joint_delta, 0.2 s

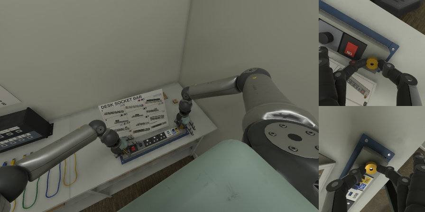R joints 69 59 -109 90 -56 -10 -92, 434 -407 66, -5 -2 -100, -85 -52 5, 19, tips 0 -20 145, 23 85 142, 0 16 146, -23 87 141. L joints 60 16 -93 79 -65 -25 76, 472 7 64, 3 -12 -99, -32 94 -12, 19, tips 0 20 144, 23 -89 140, 0 -17 146, -23 -89 140. Torso joints 917. Base. Head -30 50. Camera 122 -40 839, 56 -32 -77, -50 -87 0

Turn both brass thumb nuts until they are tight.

R469509546489488508746485t500516494i500499500m500479490r500499500 L538484449474516580230485t500485494i500502501m500522491r500502501 B500500500
